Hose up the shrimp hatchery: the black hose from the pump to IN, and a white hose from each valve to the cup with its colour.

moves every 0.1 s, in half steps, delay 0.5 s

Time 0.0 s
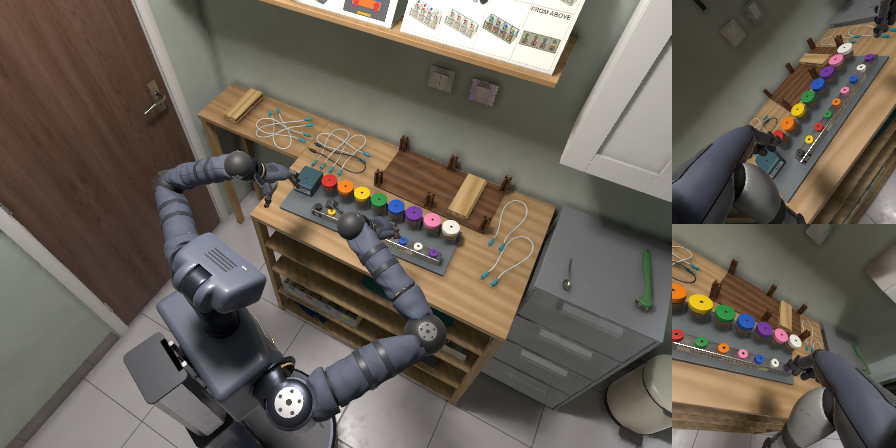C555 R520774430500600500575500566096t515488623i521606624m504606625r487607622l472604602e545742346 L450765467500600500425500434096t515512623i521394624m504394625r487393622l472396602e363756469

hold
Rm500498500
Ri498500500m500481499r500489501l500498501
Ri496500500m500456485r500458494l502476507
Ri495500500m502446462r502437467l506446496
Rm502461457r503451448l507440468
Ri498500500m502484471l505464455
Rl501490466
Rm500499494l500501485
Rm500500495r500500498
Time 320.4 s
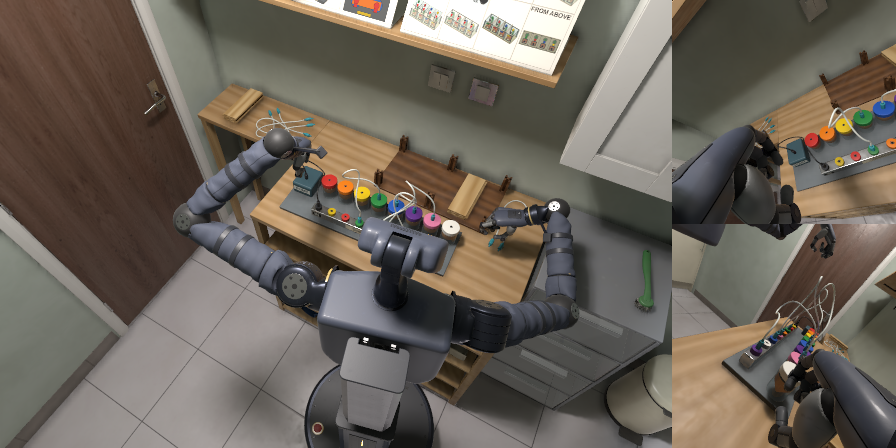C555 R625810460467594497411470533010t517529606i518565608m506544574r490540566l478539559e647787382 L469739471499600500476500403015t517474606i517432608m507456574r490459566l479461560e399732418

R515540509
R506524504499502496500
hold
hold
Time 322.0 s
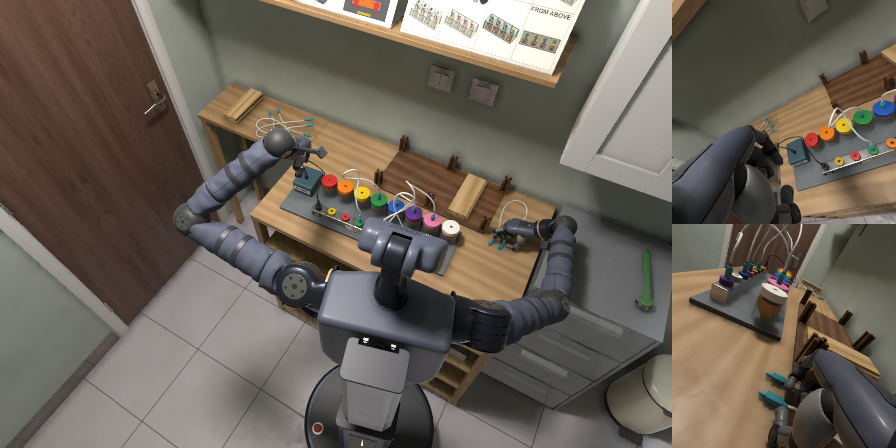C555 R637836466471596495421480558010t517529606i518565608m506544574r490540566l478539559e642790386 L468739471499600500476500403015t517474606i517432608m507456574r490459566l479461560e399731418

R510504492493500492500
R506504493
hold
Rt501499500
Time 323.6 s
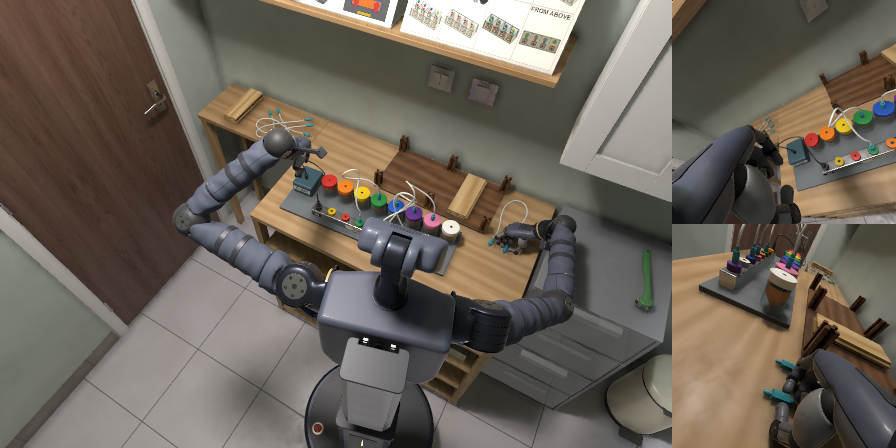C555 R640837463481597488419491559003t518533606i518559608m506543574r490540566l478539559e644788385 L468739471499600500476500403015t517474606i517432608m507456574r490459566l479461560e399731418

Rt502517491i503484491m500500497r500500497
R500494500t501512495i502488494m500500497l501501498
R497478499t500508497i501492497m500500497r500500497l500500498
R496458495t500507497m500500497l500500498
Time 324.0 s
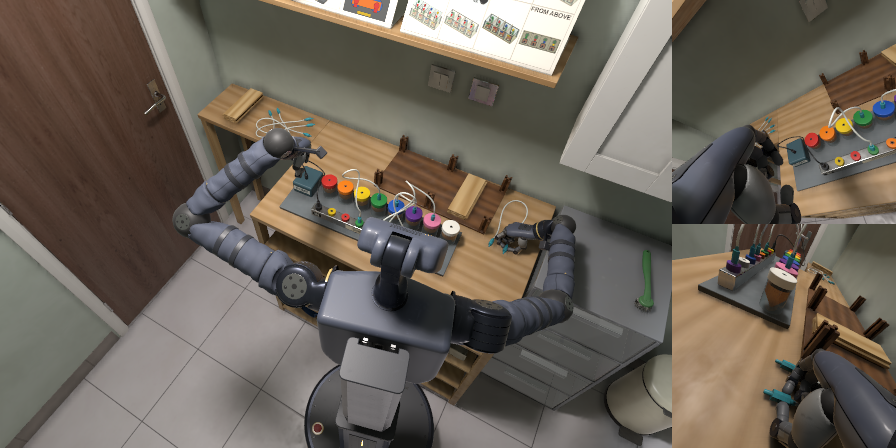C555 R640838463480597488419491559001t518535605i519557607m506544572r490540563l479539557e644788385 L469739471499600500476500403015t517474606i517432608m507456574r490459566l479461560e399731418

R492436490500502500500m500500497r500501497l500500498
R488422486498502501500m500500497r500501497l500501498
R482416481496502501500
R479414480496502501500t501508496i502491495m500501498r500501498l500501498
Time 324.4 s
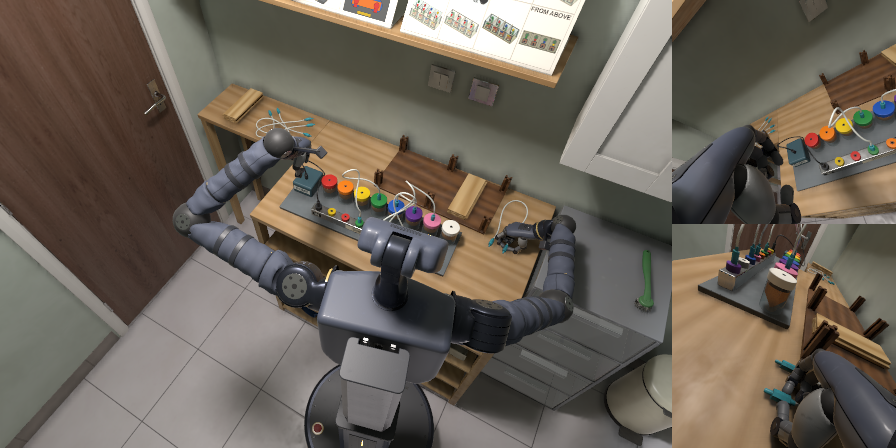C555 R640836463480597488420491559001t518535606i518557608m507544568r490540561l479540555e645788385 L468739471499600500476500403015t517474606i517432608m507456574r490459566l479461560e399731418

R478414477496504501500
R476414477t501510495i502490494m500501499r500501499
R474416474496504501500t501507496i501492495m500501499r499502499
R475416476t501509495i502490494e518470486
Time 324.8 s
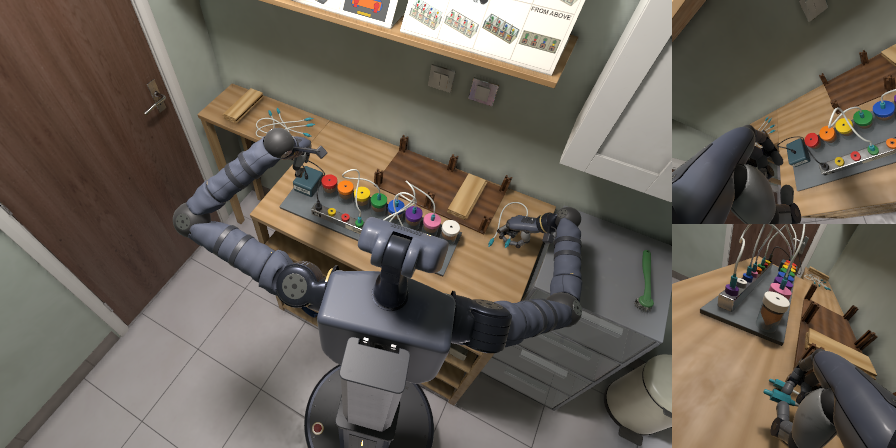C555 R637821461480597487420492560001t518534606i518557608m507544565r490541557l478541552e649785380 L469739471499600500476500403015t517474606i517432608m507456574r490459566l479461560e399731418

R475414476497504503500t501508496i502491495
R476414477497504503500t500507497i501492496
R478414477496504501500
R478414479496504501500t501509496i502491495
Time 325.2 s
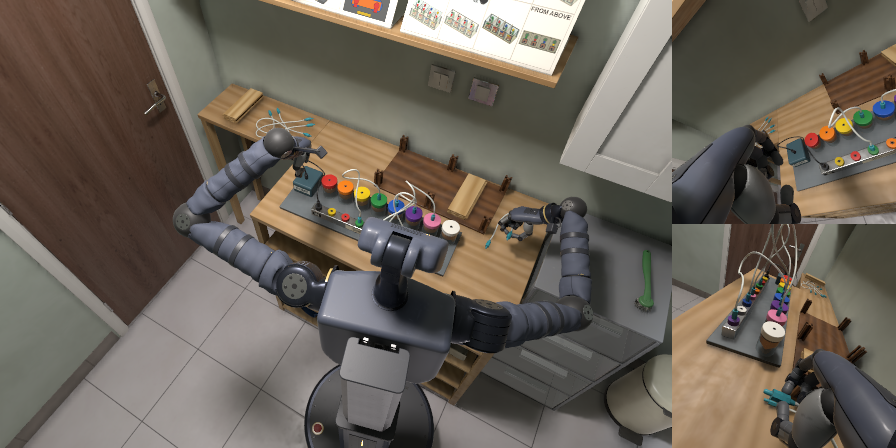C555 R631800455480597485422493563002t518534606i518557608m507545563r490543556l478542551e652780376 L469739471499600500476500403015t517474606i517432608m507456574r490459566l479461560e399731418

R481414480496504501500t501507497i502492496
R479412480496504501500
R480412482496504501500
R482412481497504503500
